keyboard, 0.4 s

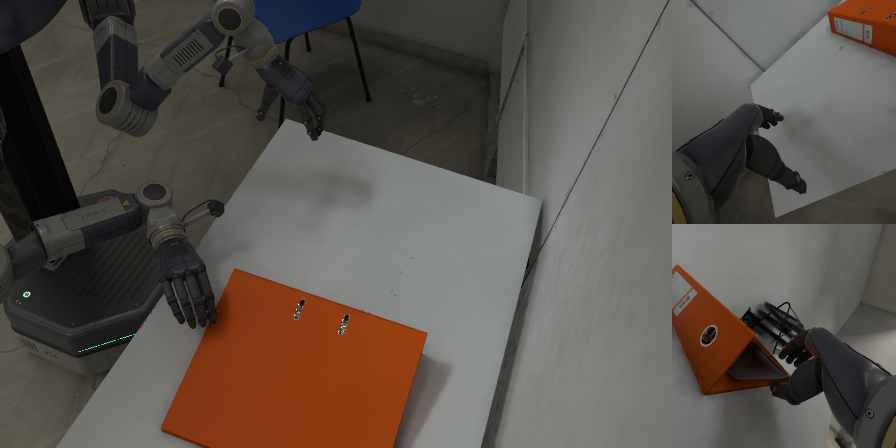R -162 937 569, 32 65 -69, 30 -76 -58, 38, tips 15 20 124, 21 73 125, 4 74 125, -12 74 122, -28 76 109. L -41 839 949, 0 100 0, -93 0 37, 96, tips 15 12 123, 21 -106 124, 4 -106 125, -13 -107 122, -28 -104 102. Camera 987, 5 77 64, 100 -6 0

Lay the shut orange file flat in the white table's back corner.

R> d27 f1 s24 x4 thumb 0 3 0 index 0 -4 0 middle 0 -4 0 ring 0 -6 0 little 0 -5 0
